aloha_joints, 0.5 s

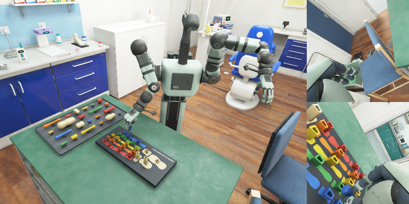R joints 146 16 18 129 59 6 36, 434 -327 87, -9 -18 -98, 71 -70 7, 1, tips 14 30 104, 14 49 105, 6 38 52, -9 36 47. L joints 158 -16 -69 106 -70 -25 1, 436 353 318, 0 0 -100, -100 0 0, 81, tips 13 10 103, 18 -89 104, 3 -89 105, -11 -90 102. Torso joints 719. Base. Camera 1265 -235 796, -84 4 -54, 1 100 5
[2.753, -0.278, -1.206, 1.853, -1.228, -0.436, 0.015, 1.00, 0.013, 0.010, 0.103, 0.018, -0.089, 0.104, 0.003, -0.089, 0.105, -0.011, -0.090, 0.102, 2.547, 0.277, 0.319, 2.246, 1.021, 0.105, 0.625, 0.01, 0.014, 0.030, 0.104, 0.014, 0.049, 0.105, 0.006, 0.038, 0.052, -0.009, 0.036, 0.047, 0.719, 0.000, 0.000, 0.000]

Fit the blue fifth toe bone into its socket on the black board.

[2.755, -0.278, -1.207, 1.851, -1.229, -0.439, 0.017, 1.00, 0.013, 0.010, 0.103, 0.018, -0.089, 0.104, 0.003, -0.089, 0.105, -0.011, -0.090, 0.102, 2.486, 0.285, 0.326, 2.234, 1.018, 0.178, 0.614, 0.00, 0.015, 0.038, 0.102, 0.015, 0.040, 0.102, 0.006, 0.038, 0.052, -0.009, 0.036, 0.047, 0.718, 0.000, 0.000, 0.000]
